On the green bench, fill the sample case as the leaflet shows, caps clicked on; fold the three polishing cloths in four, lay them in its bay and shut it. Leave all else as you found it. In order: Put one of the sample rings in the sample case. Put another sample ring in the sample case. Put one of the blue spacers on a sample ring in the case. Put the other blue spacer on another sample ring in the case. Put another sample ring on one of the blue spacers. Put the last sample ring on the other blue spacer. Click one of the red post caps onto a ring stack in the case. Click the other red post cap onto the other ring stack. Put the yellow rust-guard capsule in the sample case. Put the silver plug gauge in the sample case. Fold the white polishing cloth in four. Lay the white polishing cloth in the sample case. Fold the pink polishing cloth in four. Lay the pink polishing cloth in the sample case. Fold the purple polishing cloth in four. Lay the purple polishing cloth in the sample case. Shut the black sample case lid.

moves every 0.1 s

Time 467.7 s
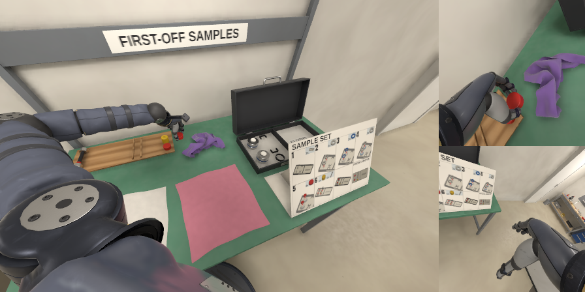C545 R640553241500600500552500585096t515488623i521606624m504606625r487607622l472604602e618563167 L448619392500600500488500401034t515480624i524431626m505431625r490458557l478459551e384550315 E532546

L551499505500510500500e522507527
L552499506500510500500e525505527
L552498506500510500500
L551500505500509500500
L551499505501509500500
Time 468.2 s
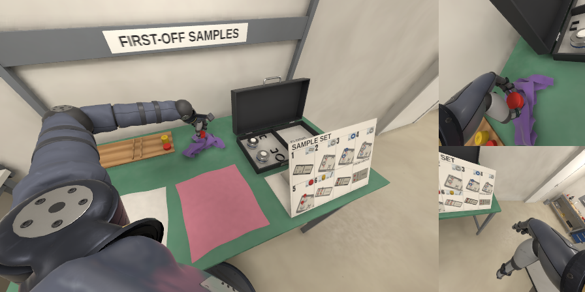C545 R640553241500600500552500585096t515488623i521606624m504606625r487607622l472604602e618563167 L476619395500600500470500405034t515480624i524431626m505431625r490457556l478458551e399554329 E532546

L551499505501510500500
L551499504500510499500
L551499504500510499500
L551499504500510500500e537502518
L551500503501510500500e540501517
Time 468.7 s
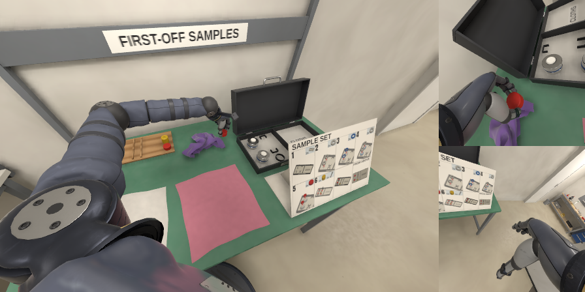C545 R640553241500600500552500585096t515488623i521606624m504606625r487607622l472604602e618563167 L504618398500600500452500412034t515480624i524431626m505431625r490457556l478458551e418557340 E532546

L551501502501509500500
L551503501500508500500
L550506500500507499500
L549510499500507499500
L543511498501506500500
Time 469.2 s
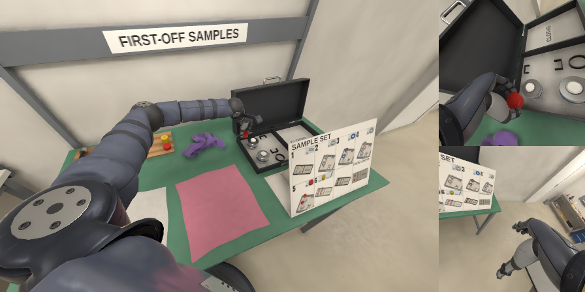C545 R640553241500600500552500585096t515488623i521606624m504606625r487607622l472604602e618563167 L531622398500600500440500420034t515480624i524431626m505431625r490457556l478458551e441561346 E532546

L536510498501505500500
L527507499501504500500e525502500
L519505499
L509502499500501499500
hold
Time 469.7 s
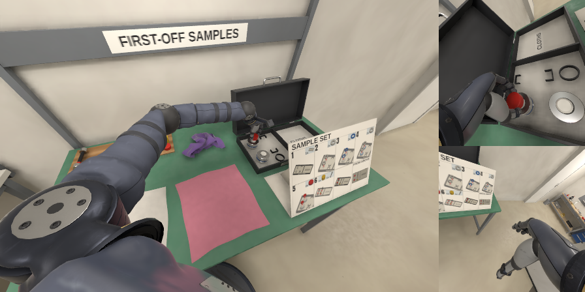C545 R640553241500600500552500585096t515488623i521606624m504606625r487607622l472604602e617563167 L542625397500600500436500423034t515480624i524431626m505431625r490457556l478458551e453563346 E532546

hold
L500500500
hold
L500502500
L500504501
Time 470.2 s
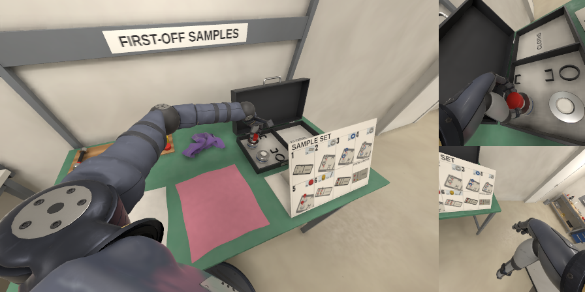C545 R640553241500600500552500585096t515488623i521606624m504606625r487607622l472604602e618563167 L542625397500600500436500423034t515480624i524431626m505431625r490457556l478458551e453563346 E532546

L500505501
L500505500
L500504500
L500503500
L500502500
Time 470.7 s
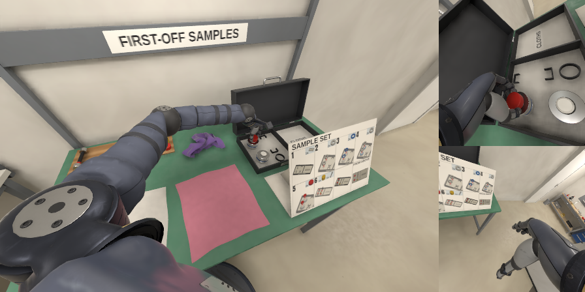C545 R640553241500600500552500585096t515488623i521606624m504606625r487607622l472604602e618563167 L542628398500600500436500423034t515480624i524431626m505431625r490457556l478458551e454564346 E532546

L499502500
L499502500
L499503500
L500503500
Lt503471492i497517495
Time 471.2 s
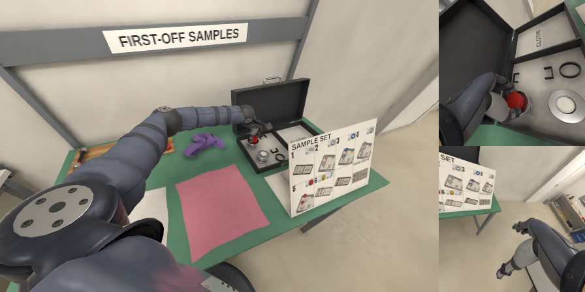C545 R640553241500600500552500585096t515488623i521606624m504606625r487607622l472604602e618563167 L542629398500600500436500423034t515480624i524431626m505431625r490457556l478458551e454565346 E532546

L500502500
L500503500
L500503500
L500504500
L500505500
L499505500500500501500
L499506500
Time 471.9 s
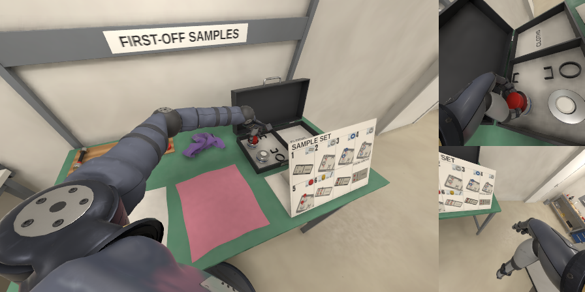C545 R640553241500600500552500585096t515488623i521606624m504606625r487607622l472604602e618563168 L542630398501600500436501423034t515480624i523432626m505431625r490457556l478458551e454566346 E532546

L499508500
L499508500
L499509500
L499510500
hold
L499510500
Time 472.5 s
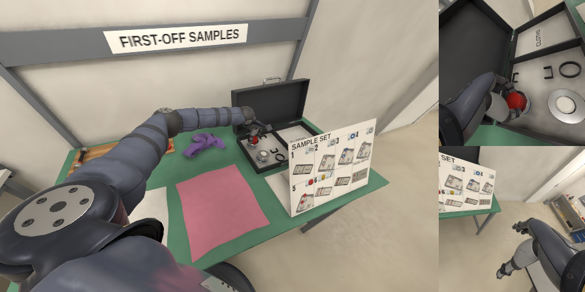C545 R640553241500600500552500585096t515488623i521606624m504606625r487607622l472604602e618563168 L542631398501600501436501423034t515480624i523432625m505431625r490457556l478458551e455566346 E532546

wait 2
L499508500
L499505500
L499503500
L499501500
L499499500t502470491i498516495m501514495
L500498500
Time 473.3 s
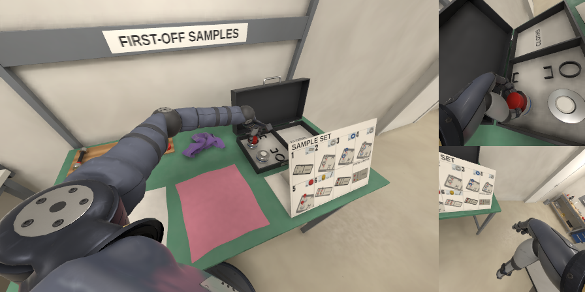C545 R640553241500600500552500585096t515488623i521606624m504606625r487607622l472604602e617563167 L542630398500600500436500423034t515480624i523432626m506431625r490457556l478458551e454566346 E532546

L500497500
L500496500
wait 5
L500497499t500485497i499508498m500507498
L500498499t500499500i500500501m500501500
Lt500501500i500498500m500499500
L500499499t500502500i500497500m500497500
Lt500503499i500497499m500496499
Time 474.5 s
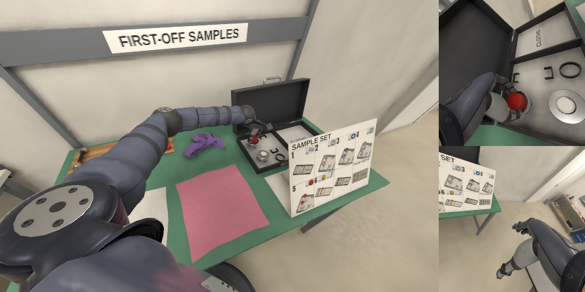C545 R640553241500600500552500585096t515488623i521606624m504606625r487607622l472604602e618563167 L542629398500600500436500423039t515483625i524429626m507428626r490457556l478458551e454566346 E532546

Lt500506499i500492499m500492499r500501502l500501501
L499501500t500510500i500487500m500487500r500503503l501503503
Lt500507500r500501505l500502505
Lt500503500m500494500r500501503
Lr500500502l500500503
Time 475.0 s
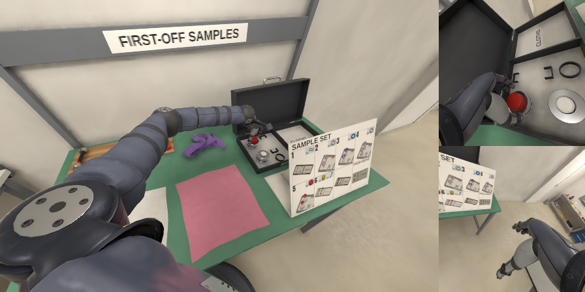C545 R640553241500600500552500585096t515488623i521606624m504606625r487607622l472604602e618563167 L542630398500600500436500423061t515491624i524416626m507416626r490459561l478461556e454566346 E532546

Lr500499504
Lr500500504l501500502
L500499500
L500490500l500500502
L498481500r500501501l500500502
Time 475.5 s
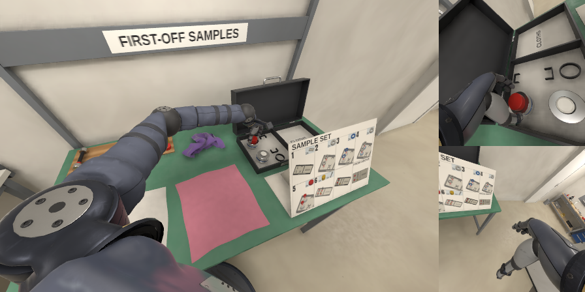C545 R640553241500600500552500585096t515488623i521606624m504606625r487607622l472604602e618563167 L542627398500600500436500423060t515491624i524416626m507416625r490459565l479461558e454565346 E532546

L487478501500501500500r500501501e485486503
L474480501500502500500r500501501
L460486503500503500500
L452491503499503500500
L448495503499503500500
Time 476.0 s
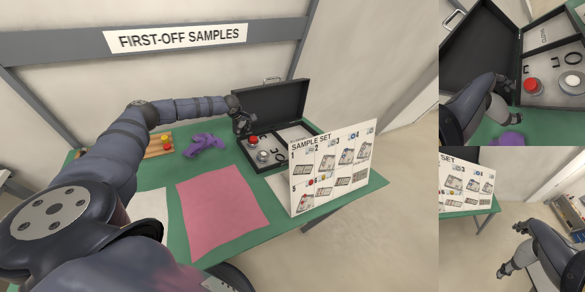C545 R640553241500600500552500585096t515488623i521606624m504606625r487607622l472604602e618563167 L523619399500600500433500426060t515491624i524416626m507416625r490460566l479461560e438560346 E532546

L448498501500503500500
L449500499500503500500e456494488
L449500499500503500500e459494486
L449500498499503500500e461494484
L448501497499504500500
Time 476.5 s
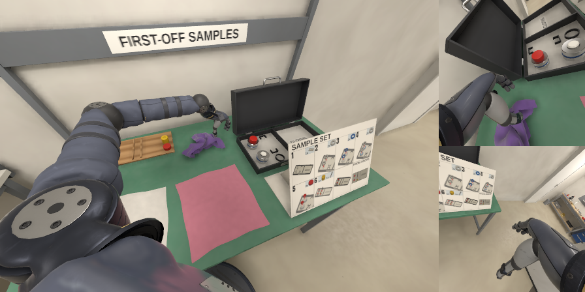C545 R640553241500600500552500585096t515488623i521606624m504606625r487607622l472604602e618563167 L495619398500600500429500430060t515491624i524416626m507416625r490460566l479461560e414557339 E532546

L449501497500504500500
L449501496500503500500
L449501496499503500500
L449502495499504500500
L449502496500504500500
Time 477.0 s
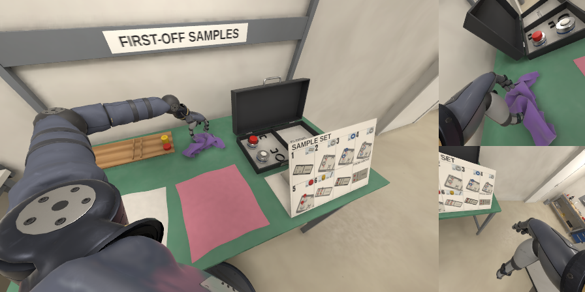C545 R640553241500600500552500585096t515488623i521606624m504606625r487607622l472604602e618563167 L470619396500600500425500434060t515491624i524416626m507416625r490460566l479461560e396554327 E532546

L449503496500503500500
L449503497500503500500
L449504497500504500500
L449506497499504500500
L450509497499503501500
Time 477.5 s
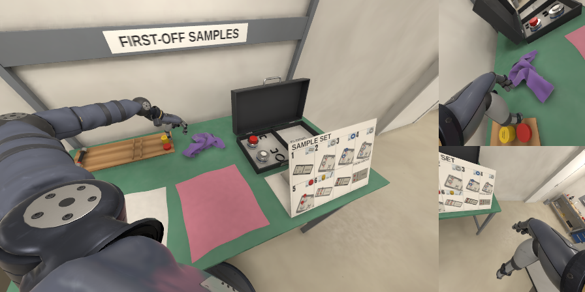C545 R640553241500600500552500585096t515488623i521606624m504606625r487607622l472604602e618563167 L440622394501600500420500440060t515491624i524416626m507416625r490460566l479461560e385551315 E532546

L453516498500502501500
L458524499500502500500
L472530500500502500500
L487532500
L496528500
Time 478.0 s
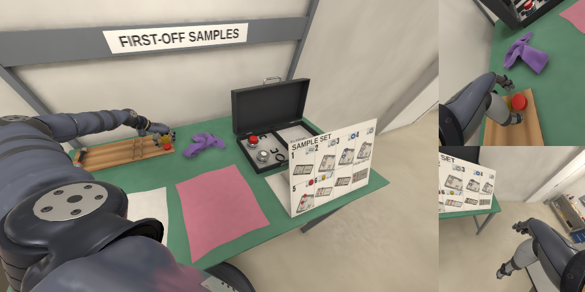C545 R640553241500600500552500585096t515488623i521606624m504606625r487607622l472604602e618563167 L424636394500600500418500442060t515491624i524416626m507416625r490460566l479461560e384551314 E532546

L499520500
L500510499
L500503499
hold
hold
L501500500t500495501i500503500m500504500
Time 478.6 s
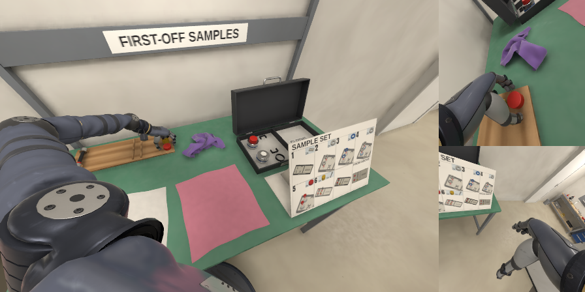C545 R640553241500600500552500585096t515488623i521606624m504606625r487607622l472604602e618563167 L424640394500600500418500442060t515491624i524416626m507416625r490460566l479461560e385553316 E532546

L501501499t500494501i500504500m500505500
Lt500495500m500505500
Lt500496500i500504500m500505500
Lt500497500i500505500m500505500
Lt500496500i500505500m500505500
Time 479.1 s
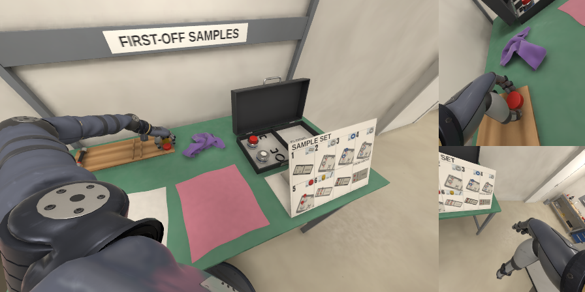C545 R640553241500600500552500585096t515488623i521606624m504606625r487607622l472604602e618563167 L424640393500600500418500442046t515484625i524422626m507424625r490460566l479461560e385553316 E532546

Lt500496500i500506500m500505500
Lt500496500i500506500m500505500
Lt500495500i500506500m500505500
Lt500499500i500506500m500501500
Lt500498499i500502499m500501499
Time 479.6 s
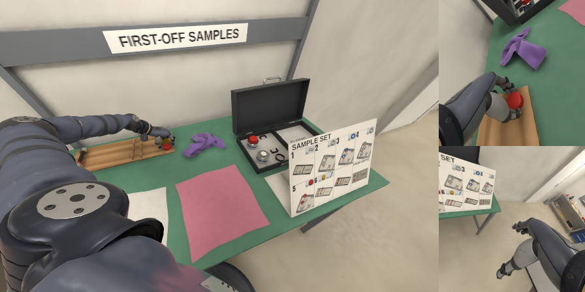C545 R640553241500600500552500585096t515488623i521606624m504606625r487607622l472604602e618563167 L424640393500600500418500442038t515482625i524429626m507428626r490460566l479461560e385553316 E532546

Lt501487497i499506498m499506498r500500499l500500499
Lt502475494i499510497m499511496r500500497l501500497
Lt503469491i498514496m499514495
Lt503471492r500500497
Li498515496m500514495r500500497l501500497
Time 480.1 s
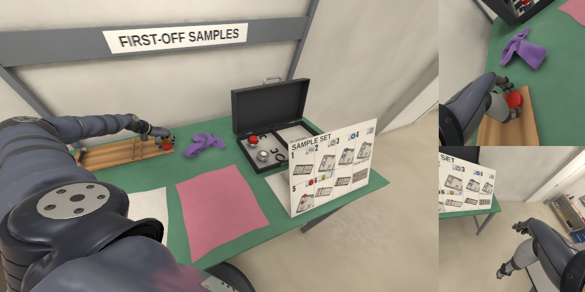C545 R640553241500600500552500585096t515488623i521606624m504606625r487607622l472604602e618563167 L424640393500600500418500442034t515479624i524430625m506429625r490460562l479461557e385553316 E532546

L500498500
L500490500500501500500r500500497
L501481500t502471491r500500497l500500498
L504472499500501500500
L509467498500502500500
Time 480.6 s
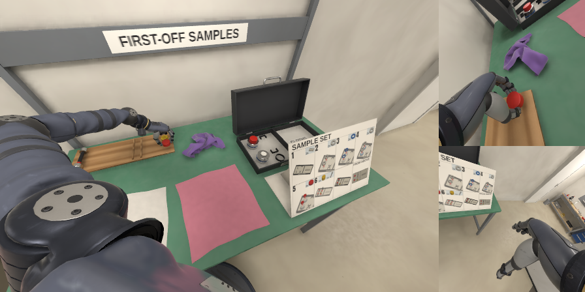C545 R640553241500600500552500585096t515488623i521606624m504606625r487607622l472604602e618563167 L425631393500600500418500443034t515479624i524430625m506429625r491460558l479461553e384551313 E532546

L523469496500502500500r499499498l500499498
L537475494
L545483493500501500500
L547488493500502500500
L548492493r500498499l500499499
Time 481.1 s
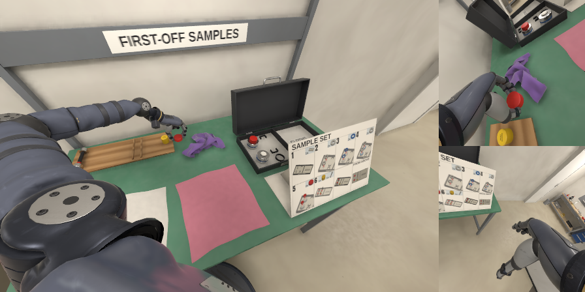C545 R640553241500600500552500585096t515488623i521606624m504606625r487607622l472604602e618563167 L446620390499600500416500446034t515479624i524430625m506429625r490460557l479460552e384550314 E532546

L549495493500502499500
L549497494500503499500e515505519
L549498496500503500500e519504522
L549498497500503500500
L549499496500503500500
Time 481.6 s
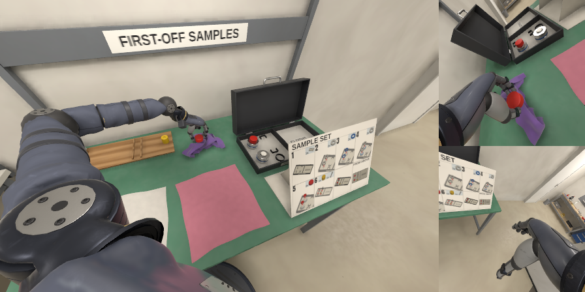C545 R640553241500600500552500585096t515488623i521606624m504606625r487607622l472604602e618563167 L473619387500600500413500450034t515479624i524430625m506429625r490458556l478459551e392553324 E532546

L549499496500503500500
L549499496500503500500
L548499496
L549499496500502499500
L549499496500503499500
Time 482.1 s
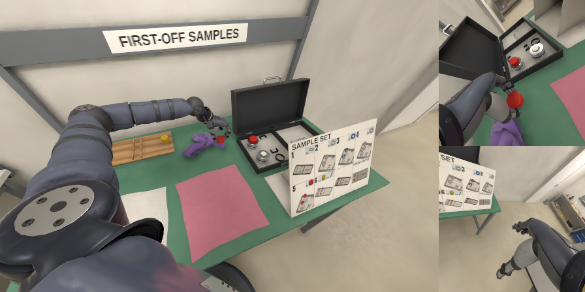C545 R640553241500600500552500585096t515488623i521606624m504606625r487607622l472604602e618563167 L500619385500600500411500454034t515479624i524430625m506429625r490458556l478459551e408557335 E532546

L548500495500503500500e535503518
L548500493501503500500t501472491r500499500l500499500e535502516
L548500492501503500500e536503514
L548501490e537504512
L547503489500502500500e538505510
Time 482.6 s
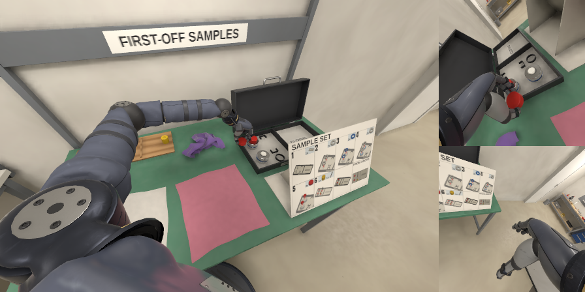C545 R640553241500600500552500585096t515488623i521606624m504606625r487607622l472604602e618563167 L526619381500600500409500459034t514479624i524430625m506429625r490457556l478458551e428559344 E532546

L546507487500502500500e539506508
L545510486500502500500e537507505
L539510487e534507503
L532510488501501499500e527507501
L524507490501501499500e520505500
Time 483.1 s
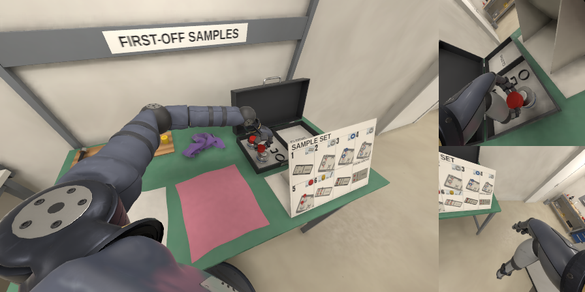C545 R640553241500600500552500585096t515488623i521606624m504606625r487607622l472604602e617563167 L546624375500600500408500461034t514479624i524430625m506429625r490457556l478458551e446563346 E532546

L517505493e516503500
L509502497
hold
hold
hold
